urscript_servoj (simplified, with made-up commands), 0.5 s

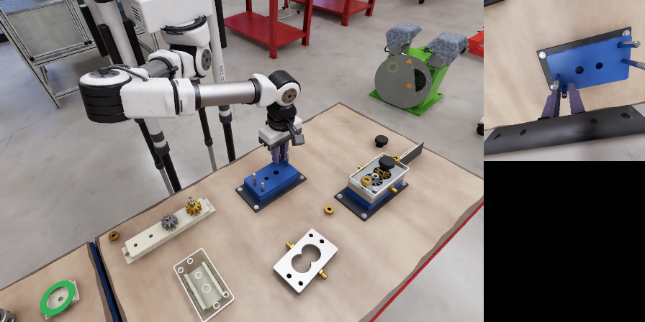R joints 56 104 -92 134 -81 79 76, 580 68 64, -1 0 -100, 1 -100 0, 17. Torso joints 635. Base. Camera 988 -297 615, -60 35 -72, 57 82 -7
servoj([0.9745, 1.8169, -1.6077, 2.3319, -1.4074, 1.3746, 1.3274])
rq_move(215)
set_torso([0.635])
set_base([0.000, 0.000, 0.0000])

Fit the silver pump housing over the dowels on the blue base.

servoj([1.0084, 1.8711, -1.4200, 2.2529, -1.2369, 1.4960, 1.0642])
set_base([0.000, 0.000, 0.0001])
